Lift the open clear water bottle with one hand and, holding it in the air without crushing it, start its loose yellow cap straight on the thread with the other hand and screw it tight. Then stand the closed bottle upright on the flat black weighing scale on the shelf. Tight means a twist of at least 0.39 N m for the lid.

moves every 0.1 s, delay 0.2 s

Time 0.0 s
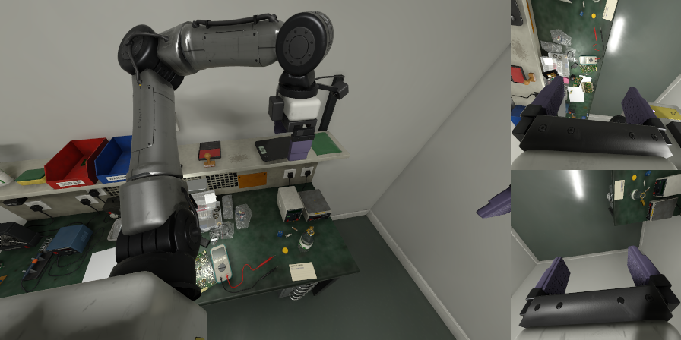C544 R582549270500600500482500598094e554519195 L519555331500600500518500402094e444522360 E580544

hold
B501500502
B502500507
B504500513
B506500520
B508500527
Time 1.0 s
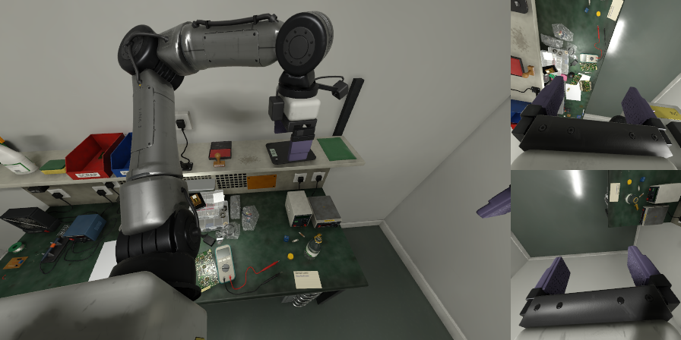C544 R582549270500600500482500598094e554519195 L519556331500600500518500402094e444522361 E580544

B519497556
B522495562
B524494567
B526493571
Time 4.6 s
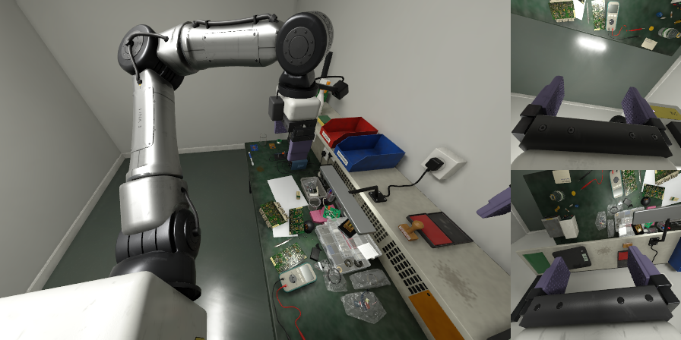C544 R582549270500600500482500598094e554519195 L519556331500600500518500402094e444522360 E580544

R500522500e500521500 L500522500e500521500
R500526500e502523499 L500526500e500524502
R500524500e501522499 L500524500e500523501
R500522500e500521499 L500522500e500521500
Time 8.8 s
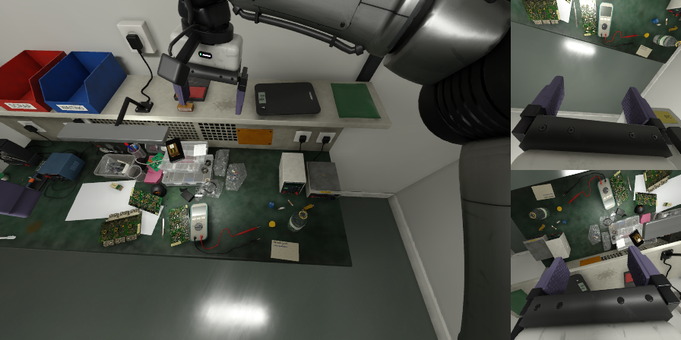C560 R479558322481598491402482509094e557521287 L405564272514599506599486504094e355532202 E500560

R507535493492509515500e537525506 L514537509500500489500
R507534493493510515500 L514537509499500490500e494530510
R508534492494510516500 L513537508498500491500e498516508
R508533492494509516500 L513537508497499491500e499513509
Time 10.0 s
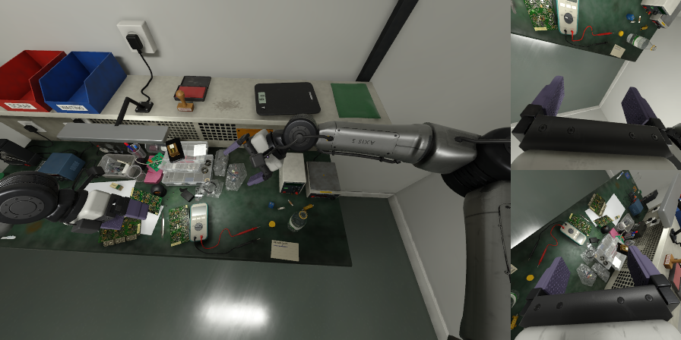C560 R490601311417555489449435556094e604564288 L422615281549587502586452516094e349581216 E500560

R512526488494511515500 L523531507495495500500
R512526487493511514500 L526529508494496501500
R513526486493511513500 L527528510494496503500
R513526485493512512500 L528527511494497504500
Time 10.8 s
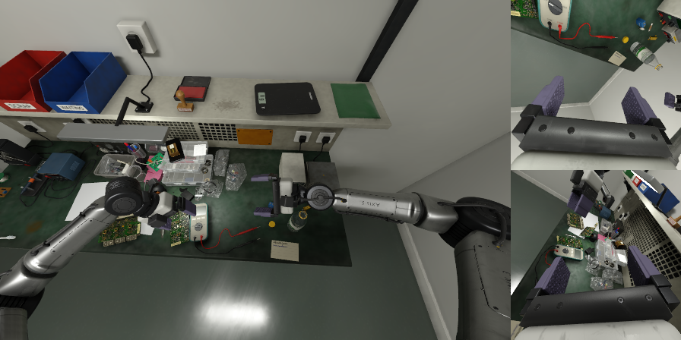C560 R500622299403521512496437577094e620594271 L443639288544589492586461533094e364613233 E500560

R517525480493516508500 L529526508494499508500
R518525480493516507500 L529526508494499509500
R518525480492516507500e509531455 L529526506495499509500
R519524480492517506500e508526456 L528526505497499509500
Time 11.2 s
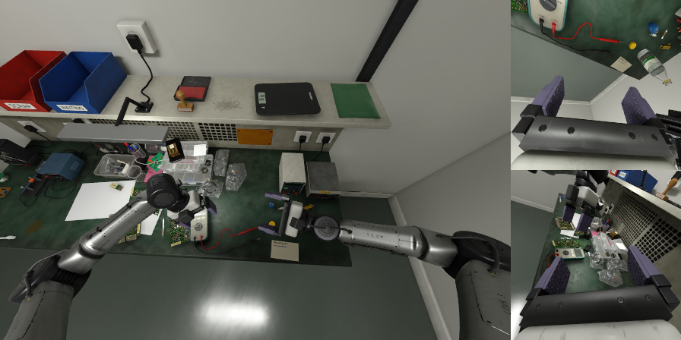C560 R507633291406511533522446581094e627609256 L455651291534593484589474538094e377624245 E500560

R519524481493517505500 L528526505498498508461
R520523482494517505500 L529526506498498508500
R521522483494517505500 L529527507499498508500
R522522483493517506500 L529527506501497507500
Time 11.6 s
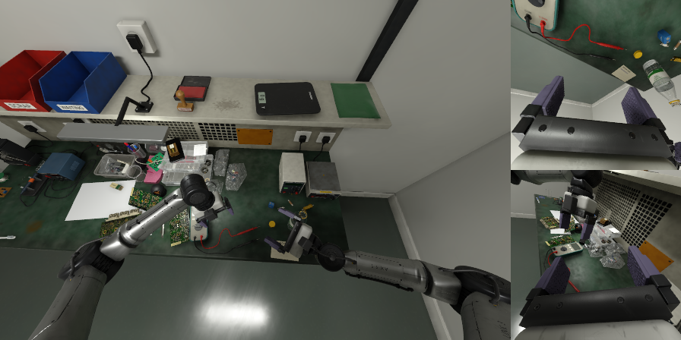C560 R515643283416508554546458578094e630620238 L467662294522595480591488541094e391631253 E500560

R523522484494517506500 L528527505502497506500
R524523485495517506500 L528527505503497506500
R524524487495517507500 L528528506504497505500
R525525490496517508500 L528528506505497504500
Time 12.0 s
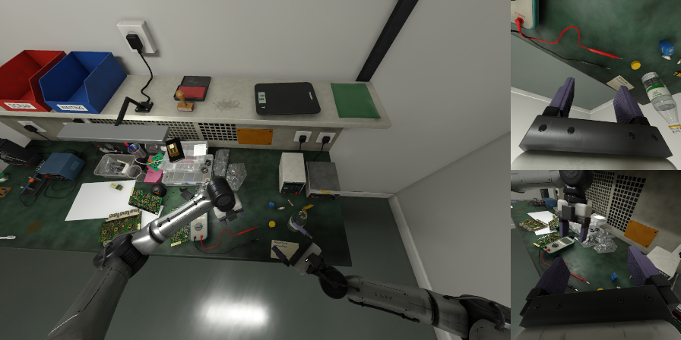C560 R525653276432507573568469567094e632624223 L480674296513597482590497544060e405636258 E500560

R525525493496517509500e497507484 L527529505505497504500
R526527498497516509500 L527529504505498504500
R528529504498516509500 L527529504506498504500
R529531511499516510500 L527529503506498503500
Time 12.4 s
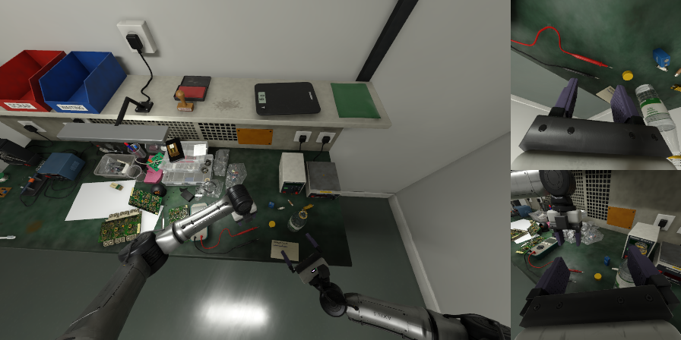C560 R537665272453505588587484547094e631628212 L493688299506599489588500548055e421641260 E500560

R528531515499516510500 L526529502506499503500
R524527516499514508500 L522524502506500503500
R519519513500510506500 L516517501505500502500
R510510508500506503500 L508509500
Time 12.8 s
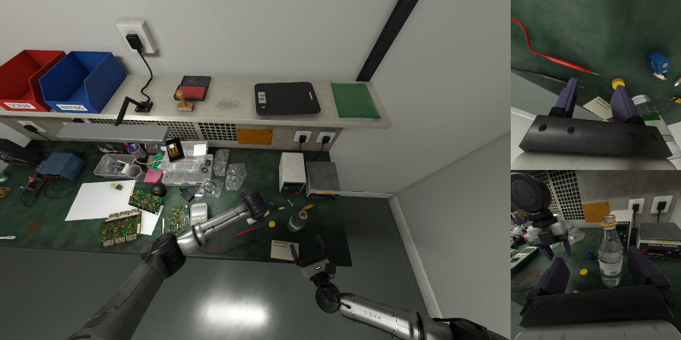C560 R549677277474501597597497526094e626633209 L504699300501600498587501549055e434644260 E500560

R503504503
hold
hold
R498509510
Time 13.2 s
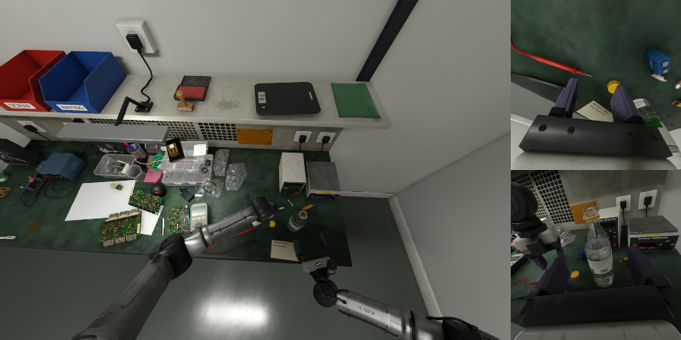C560 R552680279479500598598500521094e625635209 L506702300500600500587500550055e436644259 E500560

R495518522
R492523533
R492524537
R492520537e480512524
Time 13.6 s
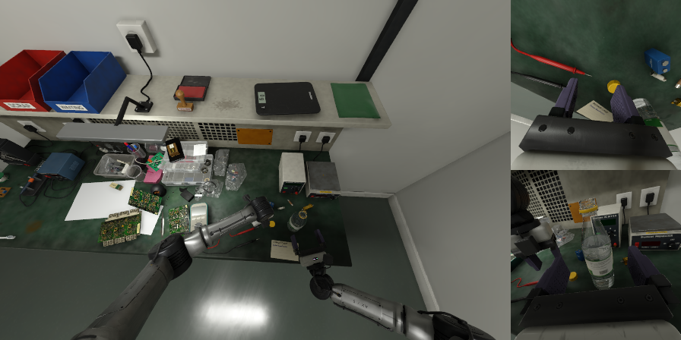C560 R550685285479500598598500521094e622637211 L506702300500600500587500550055e436644259 E500560

R493513533500499500497
R495507526
R497503517
R498501507499500500497
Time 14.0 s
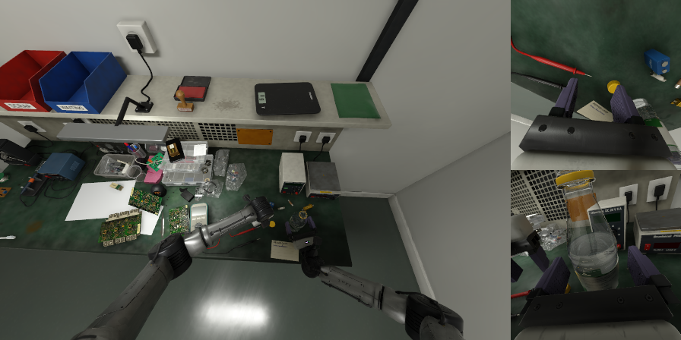C560 R547693301478499598598500522091e612643222 L506702300500600500587500550055e436644259 E500560

hold
R500500500500500500497
hold
R500499500500500500497
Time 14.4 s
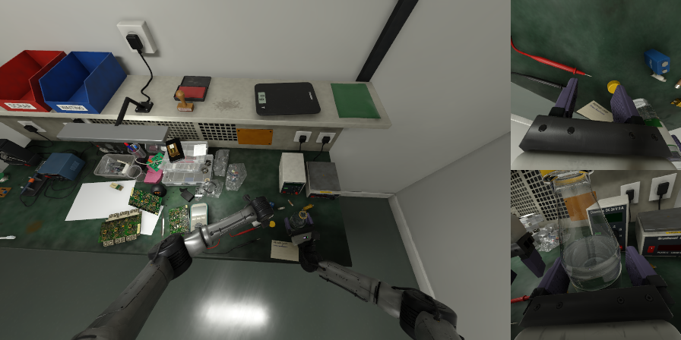C560 R546693303478500598598500522085e611644223 L506702300500600500587500549055e436644259 E500560

hold
R501500500500500500497
hold
R500500500500500500497
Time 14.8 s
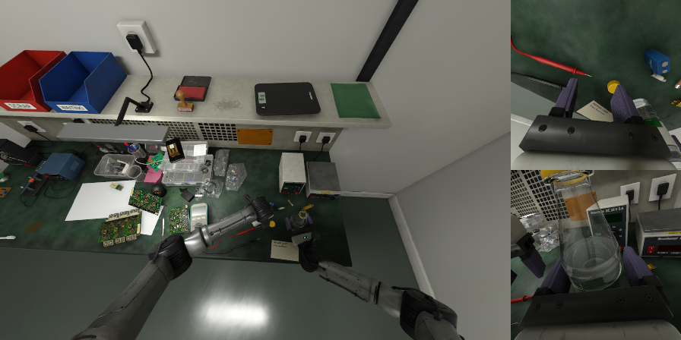C560 R547693303478500598598500522079e612643223 L506702300500600500587500549055e436644259 E500560

hold
R500500500500500500497
hold
R500500500500500500497
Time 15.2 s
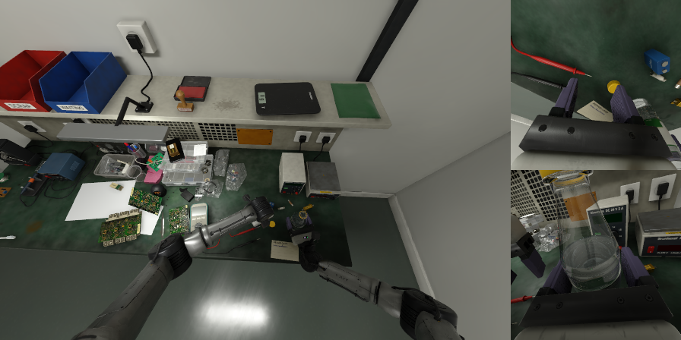C560 R547693303478500598598500522073e612643223 L506702300500600500587500549055e436644259 E500560

hold
R500500500500500500497
hold
R500500500500500500497
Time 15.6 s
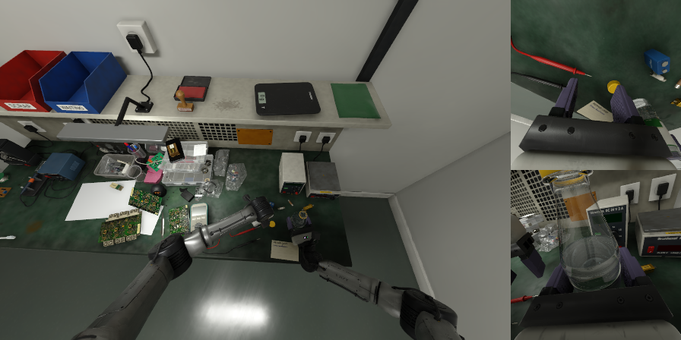C560 R547693304478500598598500522067e612643223 L506702300500600500587500550055e436644259 E500560

hold
R500500500500500500497
hold
R500500500500500500497
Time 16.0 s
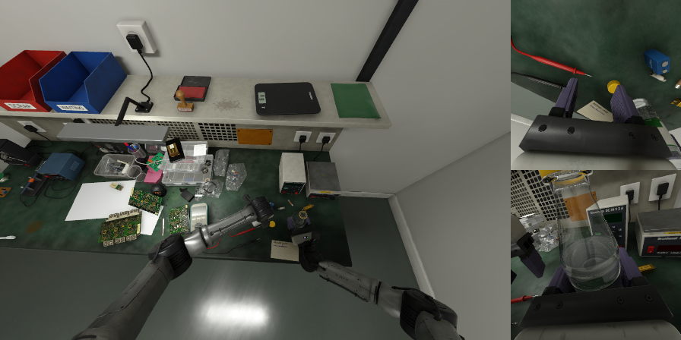C560 R547693304478500598598500522061e612643223 L506702300500600500587500550055e436644259 E500560

hold
R500500500500500500497
hold
R500500500500500500497
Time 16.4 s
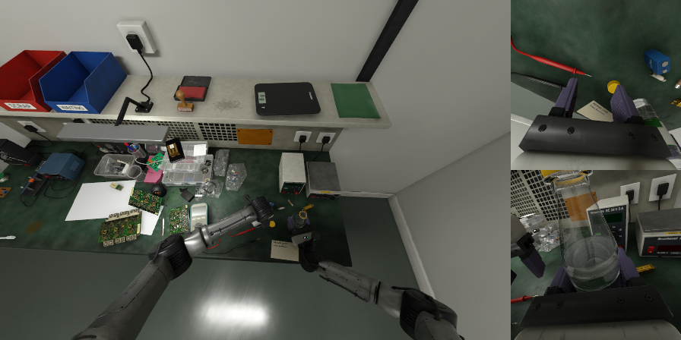C560 R547693304478500598598500522059e611643223 L506702300500600500587500550055e436644259 E500560

hold
R500500500500500500497
hold
R500500500500500500497
hold
R500500500500500500497
hold
R500499500500500500497
R500490500
R501479500
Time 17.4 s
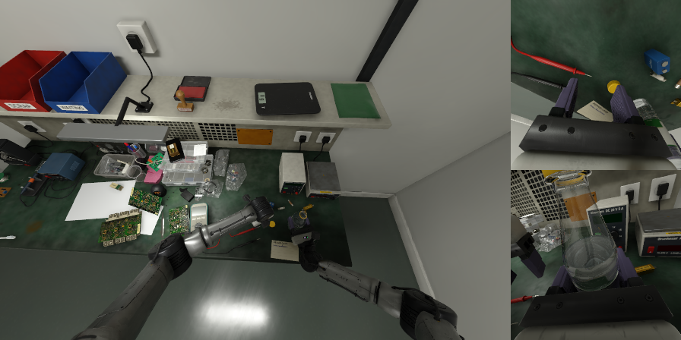C560 R547693304478500598598500522056e611643223 L506702300500600500587500549055e436644259 E500560

R508468500
R516464500 L503500501
R529474499500501500500 L513500500
R539487499 L523501499
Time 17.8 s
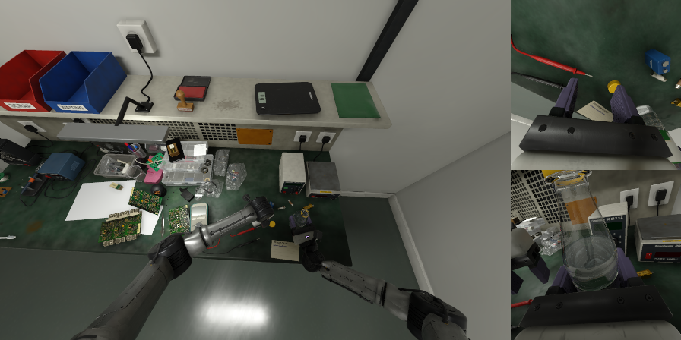C560 R548685303478500598598500522056e616640222 L506702300500600500587500549055e436644259 E500560

R538495499500500500500 L531503498e528497505
R528498499 L531508499
R514499500 L522517500
L512527499
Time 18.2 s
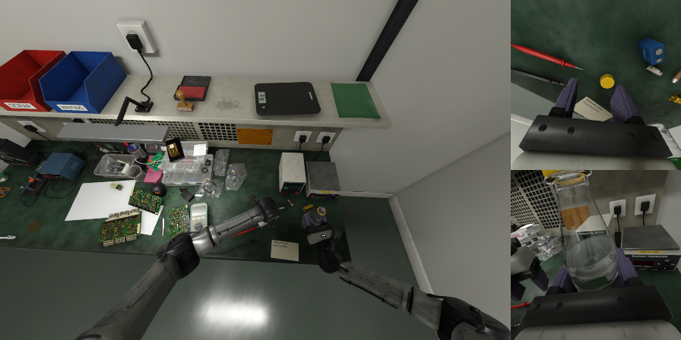C560 R563678303479501598598500521056e628630219 L516703300500600500587500549055e447643261 E500560

L505529498
L502524499500500500497
L500517501
L500511501
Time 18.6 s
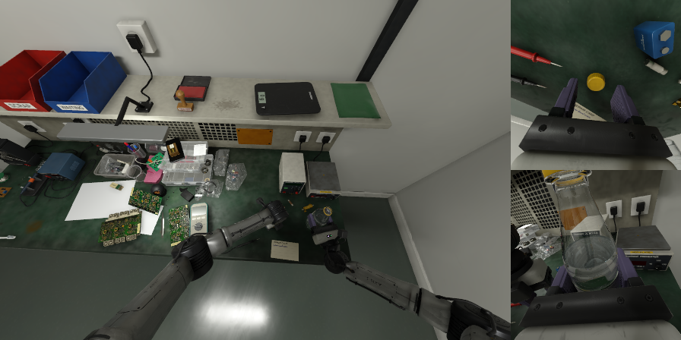C560 R565678303479500598598500521056e628629219 L521713299500600500587500550055e455644258 E500560

R500500500 L500505500
hold
L500500500500500500497
hold
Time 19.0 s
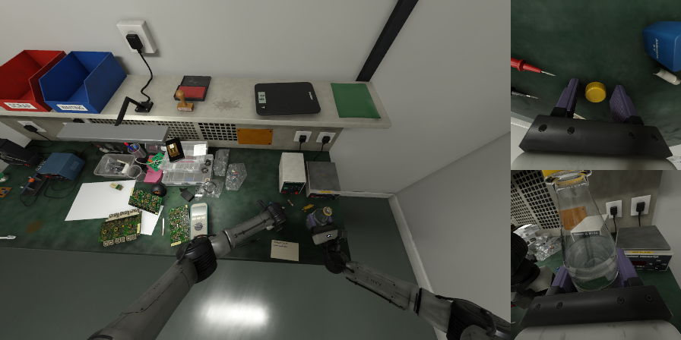C560 R565678303479500598598500521056e628629219 L521717299500600500587500550052e456644258 E500560

L500500501500500500497
hold
L501500500500500500497
L500500500
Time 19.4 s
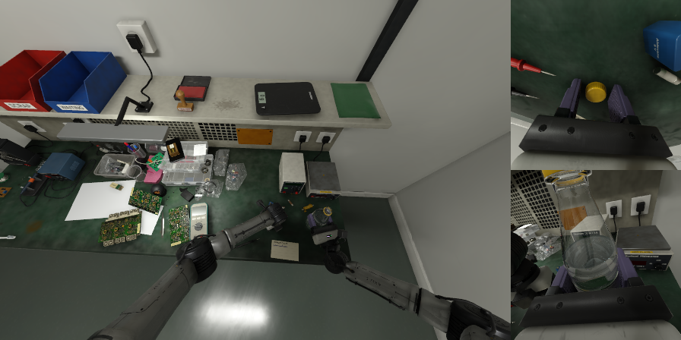C560 R565678303479500598598500521057e628629219 L521718299500600500587500550046e456644258 E500560

L500500500500500500497
hold
L500500500500500500497
hold
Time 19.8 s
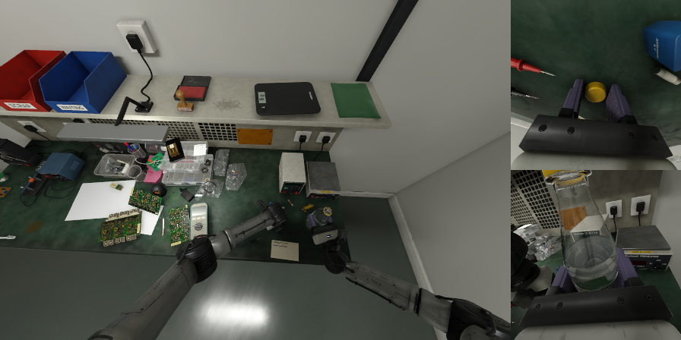C560 R565678302479500598598500521056e628629219 L521718299500600500587500550040e456644258 E500560

L500500500500500500497
hold
L500500501500500500497
hold
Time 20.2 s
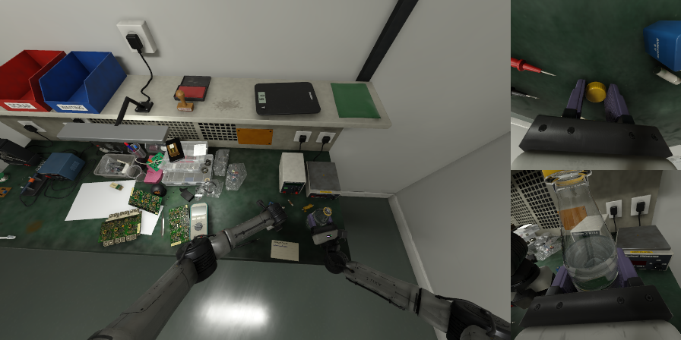C560 R565678303479500598598500521056e628629219 L521718299500600500587500550034e456644258 E500560

L500500501500500500497
hold
hold
L501500500500500500497
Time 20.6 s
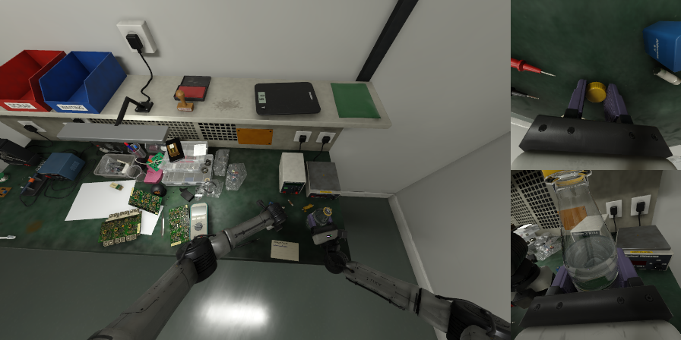C560 R565678303479500598598500521056e628630219 L521718299500600500587500549031e456644258 E500560

hold
hold
hold
R499499500 L500487500
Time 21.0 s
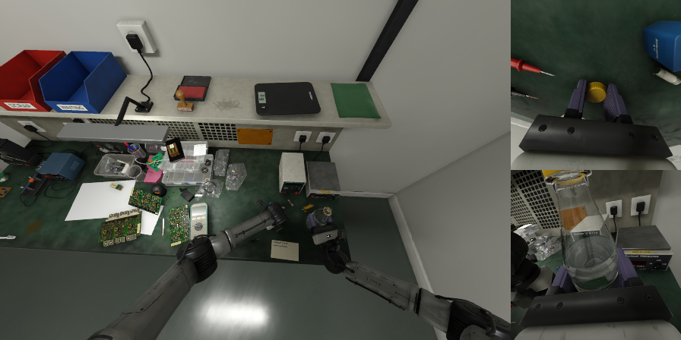C560 R565678303479500598598500521056e628629219 L521718299500600500587500549031e457644258 E500560

R498499501 L500473500
R495499501 L499459501e483495510
R494499501 L500451501
R494499501 L500446501500498500500
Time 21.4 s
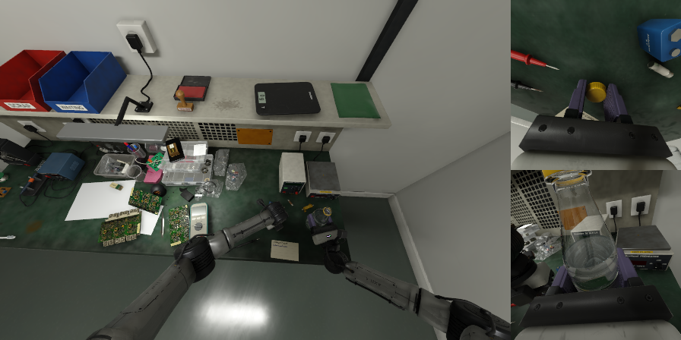C560 R565678302479500598598500521056e628630219 L521712299500600500587500549031e454644259 E500560

R495499501 L501446500500495500500
R495499501 L501446500500493500500
R495499501 L502445501500492500500e499491512
R494499501 L503446501500491501500e503489513
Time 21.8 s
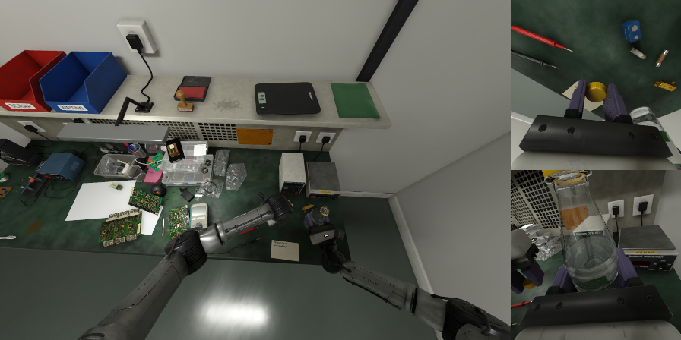C560 R562678303479500598598500521056e627631219 L521690299500600500585500552031e448642263 E500560

R494500501 L504445501500489501500e505484517
R495500501 L506446500499488500500e503476525
R495499501 L509447500499487500500e503468531
R494499501 L515451500500484500500e509464531
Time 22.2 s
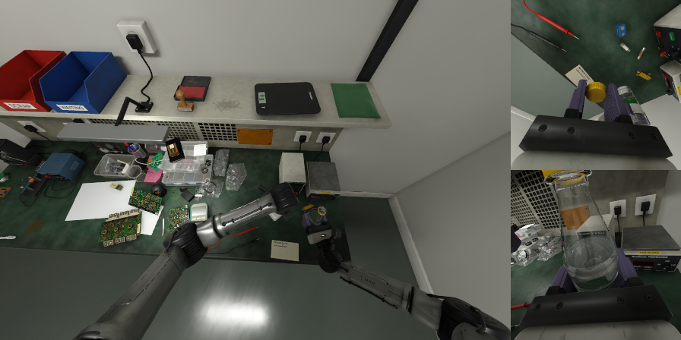C560 R560678303479500598598500521056e626632220 L522667299500600500577500564031e448637268 E500560

R494499501 L522457499500482500500e515463527
R495499501 L530469498500482500500e523466521
R495499501 L537481498500482500500e530469515
R495499501 L545494498500482500500e537471509
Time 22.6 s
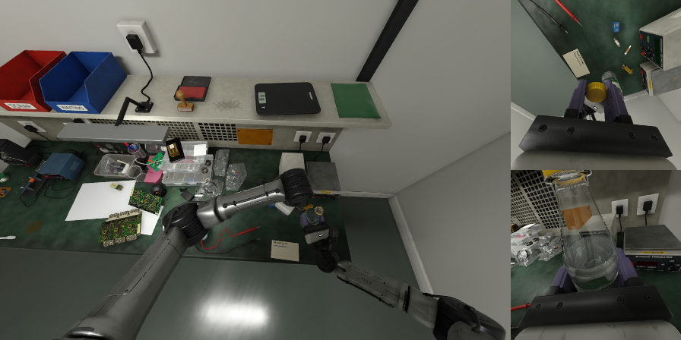C560 R557678303479500598598500521056e624634220 L528646299500600500561500579031e452622281 E500560

R495499500 L549502498500483500500e543480499
R496499500 L543506498500487499500e540490492
R497500500 L532506498500491499500
R497500500 L517504500
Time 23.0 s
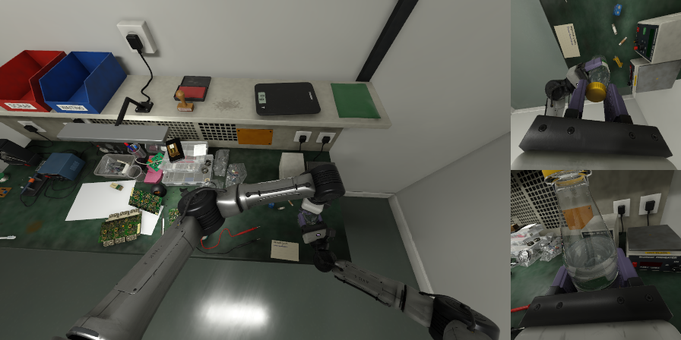C560 R555678304479500598598500521056e623635220 L546642298499600500538500593031e468611285 E500560

hold
hold
hold
L500510501500500500493
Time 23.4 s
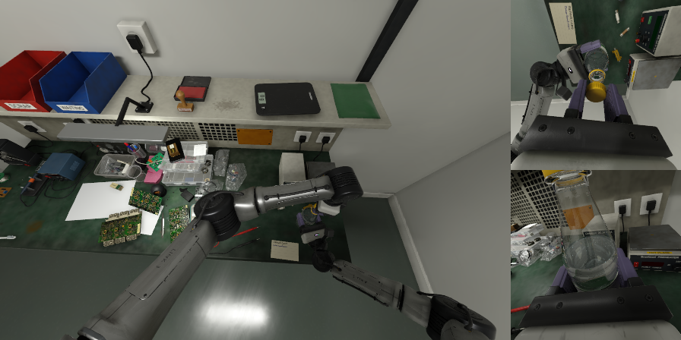C560 R554679304479500598598500521056e622636220 L555643298500600500530500595031e476610282 E500560

L500518502
L500518501
L500513501500500499504
L500509501
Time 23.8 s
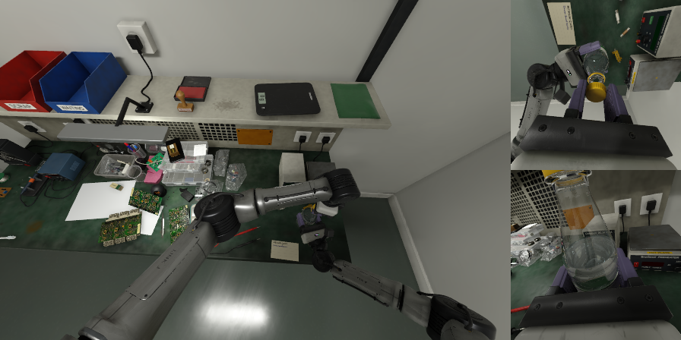C560 R554679304479500598598500521056e622636220 L555647298500600500530500595031e476611281 E500560

L500507501500502500500
L500504500500512500500
L500502500501524500500
R500498501 L499501500501538500500
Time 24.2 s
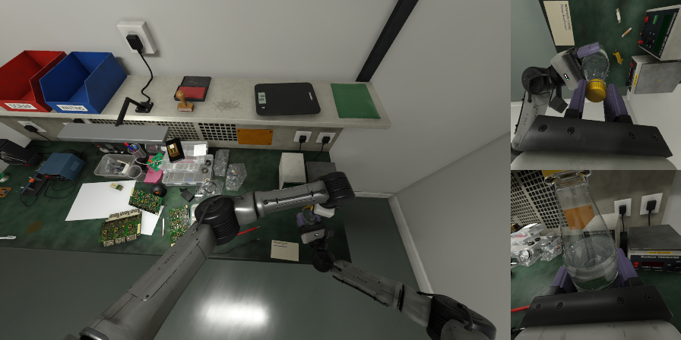C560 R554679304479500598598500521056e622636220 L555652298500600499533500594030e476613280 E500560

L499501501500548500500e497487509
R500498501500500500500 L500501501500552500500
L500501501500553500500
L500502500500554500500
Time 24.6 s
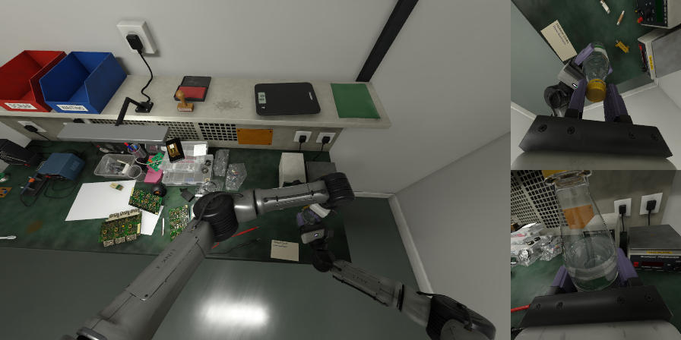C560 R554679304479501598598500521056e622636221 L555652298500600500574500567030e475610282 E500560

L500502500500553500500e498488506
L500501500500553500500
R500498500 L500501500500554500500
L500502500500554500500
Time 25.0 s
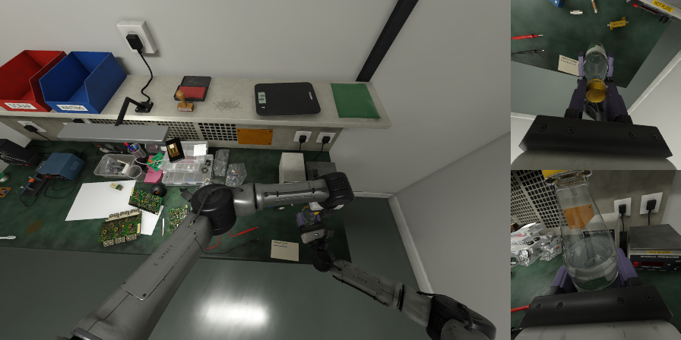C560 R554679304479501598598500521056e622636221 L555652298500600500600500496030e474605285 E500560

L500502500500553500500e499488505
L500501501500553500500
L500501501500554500500
L500501500500553500500
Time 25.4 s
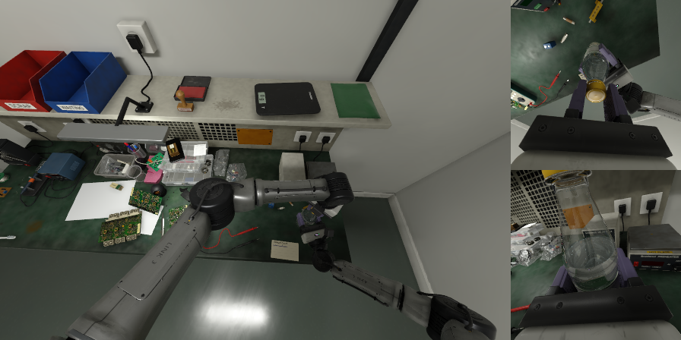C560 R554679304479501598598500521056e622635220 L555652298500600500568500427030e474600287 E500560

L500502500500553500500
L500502500500553500500
L500501500501553500500e501491503
Re501498503 L500501500501553500500
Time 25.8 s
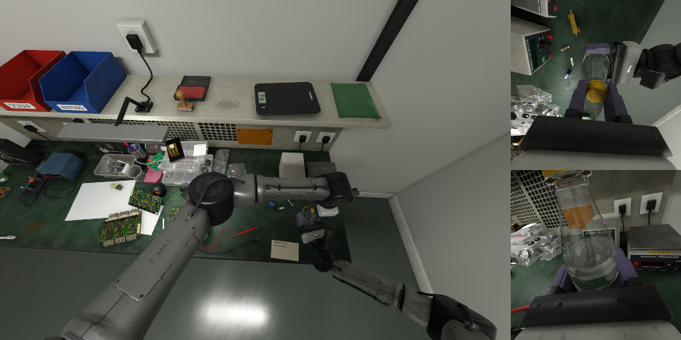C560 R554678304479501598598500521056e622635220 L555652298500600500496500400030e474597288 E500560

L500501501500554500500
L501501501500554500500
L500502500500553500500
L500502500500553500500
